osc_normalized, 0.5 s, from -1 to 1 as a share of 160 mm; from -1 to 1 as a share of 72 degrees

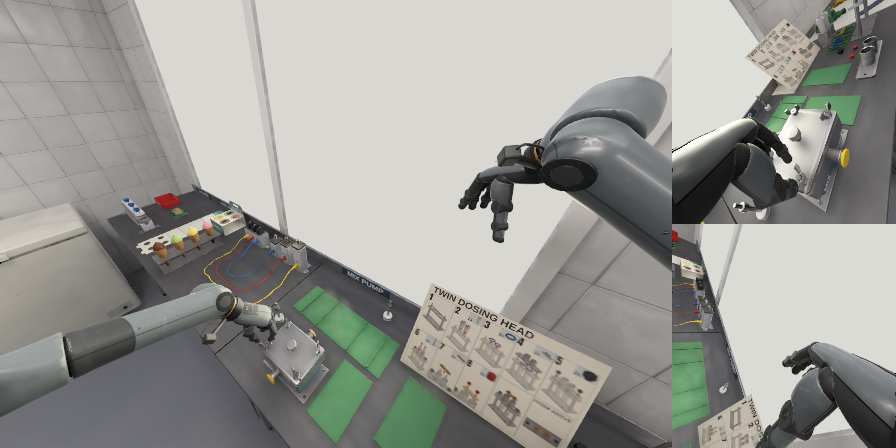R 531 -275 598, 0 0 -100, 100 0 0, 96, tips 17 -13 122, 29 106 123, 6 107 125, -18 107 121. L 513 239 169, -2 1 -100, -32 95 1, 11, tips 17 -27 123, 25 -66 125, 6 -44 75, -13 -40 67. Base. Camera 139 3 834, 83 3 -55, 4 -100 0

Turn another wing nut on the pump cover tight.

[0.000, 0.000, 0.000, 0.000, 0.000, 0.000, -1.00, 0.000, 0.000, 0.000, 0.000, 0.000, 0.000, 0.000, 0.000, 0.000, 0.000, 0.000, 0.000, -0.003, 0.013, -0.030, 0.001, -0.004, 0.459, 0.77, 0.000, 0.000, 0.000, 0.000, 0.000, 0.000, 0.000, 0.000, 0.000, 0.000, 0.000, 0.000, 0.000, 0.000, 0.000]
